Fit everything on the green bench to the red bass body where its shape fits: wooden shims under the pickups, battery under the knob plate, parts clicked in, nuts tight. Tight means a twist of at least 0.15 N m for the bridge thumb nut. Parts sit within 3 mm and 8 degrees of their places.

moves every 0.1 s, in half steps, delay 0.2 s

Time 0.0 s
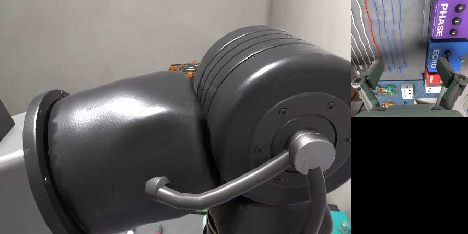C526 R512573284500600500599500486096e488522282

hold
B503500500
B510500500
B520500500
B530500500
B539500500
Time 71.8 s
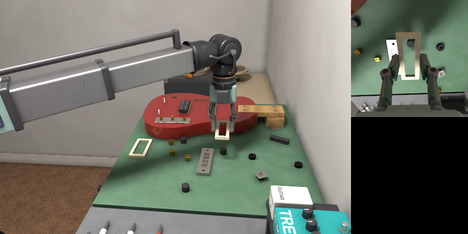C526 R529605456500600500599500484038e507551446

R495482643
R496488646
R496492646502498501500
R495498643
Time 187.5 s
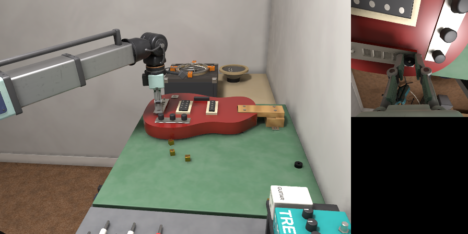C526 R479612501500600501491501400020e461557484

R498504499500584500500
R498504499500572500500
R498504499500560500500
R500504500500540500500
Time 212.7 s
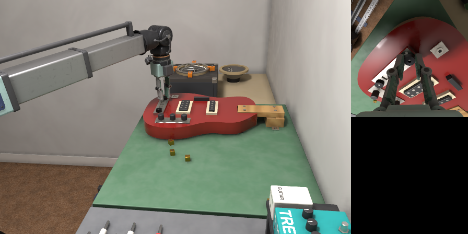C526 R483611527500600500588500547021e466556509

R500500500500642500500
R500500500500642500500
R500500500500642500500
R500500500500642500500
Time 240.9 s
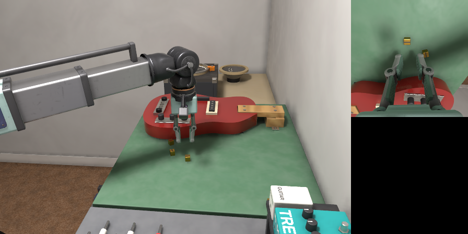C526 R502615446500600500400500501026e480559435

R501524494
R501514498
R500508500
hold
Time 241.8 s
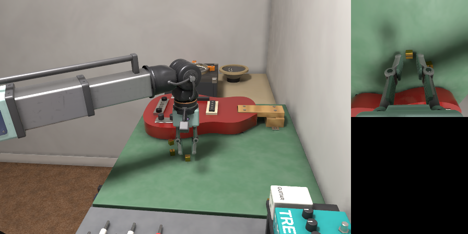C526 R502621444499600500400499502026e480564433

R501526503
R499522502
R500516500
hold
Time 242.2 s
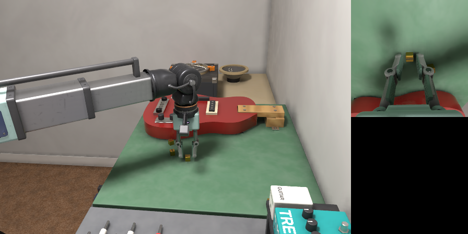C526 R503624444500600499400500503026e480567434

hold
hold
R500500500500500500474
hold
hold
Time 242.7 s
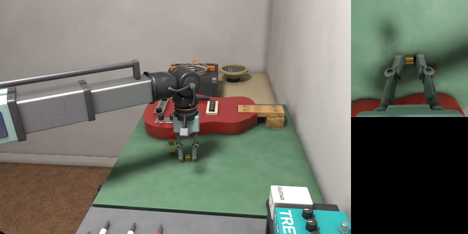C526 R503626444500600499400500503026e480568434

hold
hold
hold
R500492500
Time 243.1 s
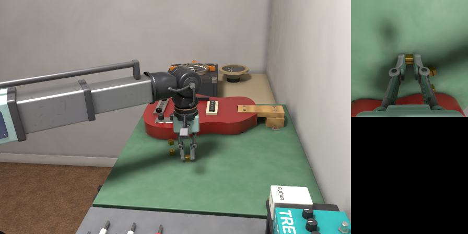C526 R503626444500600499400500503014e480568434

R500480500
R496458509
R489434528
R479420554500502500500
R469416585500506500500
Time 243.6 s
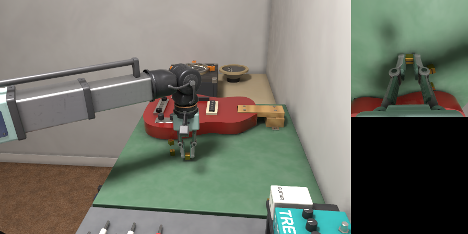C526 R502622444500600499400500503014e480564435

R462426606
R456436623500508500500
R452450630502508501500
R451458634502508501500
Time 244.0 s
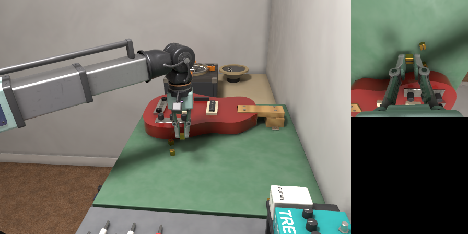C526 R498609458500600499400500506014e475553448

R452468636502508501500
R451474638
R451482638500506500500
R450490636500506500500
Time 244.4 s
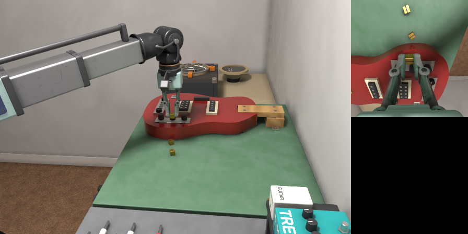C526 R490602479500600499401500510014e469548467

R454502622500506500500
R462516601
R472526573502504501500
R485532542
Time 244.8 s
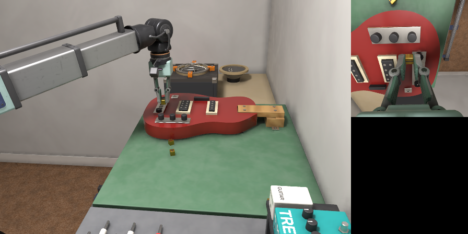C526 R482601500500600499401500513014e464547485

R493530519
R497524505
R499516502
hold
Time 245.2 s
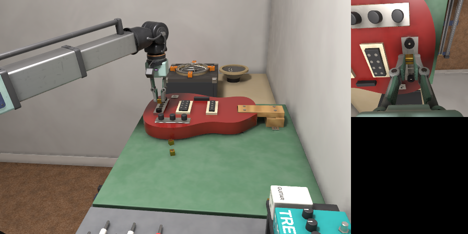C526 R480606507500600500401500515014e462551490

hold
hold
hold
R499504502
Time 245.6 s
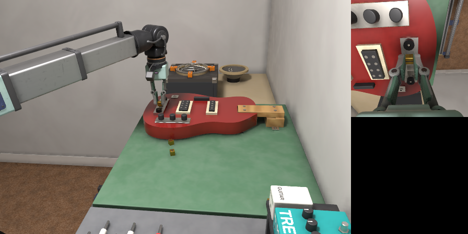C526 R480607507500600500401500515014e462552490

R499508502
R499514502
R499518502
R500518500
R500518500
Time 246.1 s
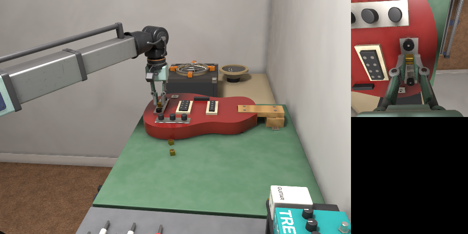C526 R480609507500600500401500515014e462554490

R500514500
R500512500
hold
hold
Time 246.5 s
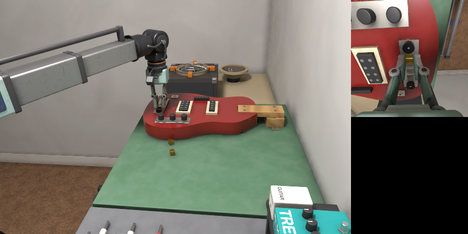C526 R480612507500600500401500515014e462556490

hold
R500502500500500500510
R500502500500500500509
hold
hold
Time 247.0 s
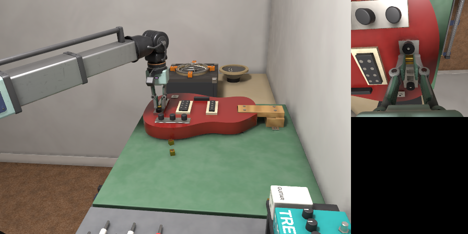C526 R480612507500600500401500515022e462556490

R500496500
R500488500
R502476496
R505466480500498500500
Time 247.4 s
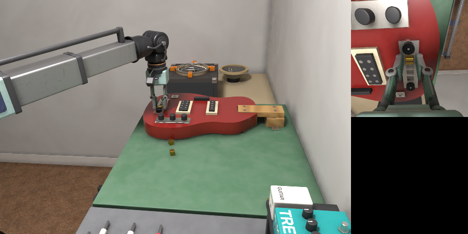C526 R480612507500600500401500515023e462556490

R510462456500494500500
R516468419500486500500
R521476388500480500500
R527488367500476500500
